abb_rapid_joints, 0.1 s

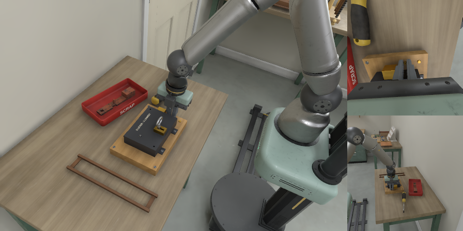R joints -8 29 19 114 -14 39 -54, 466 183 42, 0 0 -100, -100 1 0, 8. Torso joints 478. Camera 268 756 665, 22 -66 -72, -90 -43 12
MoveAbsJ [-8.0,29.2,18.6,113.9,-14.3,39.1,-54.0], vmax, fine, tool0;
g_MoveTo 7.7;
Set_torso [477.7];

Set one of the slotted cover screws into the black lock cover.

MoveAbsJ [-7.8,28.8,18.8,113.8,-14.1,39.6,-54.4], vmax, fine, tool0;
g_MoveTo 0.0;
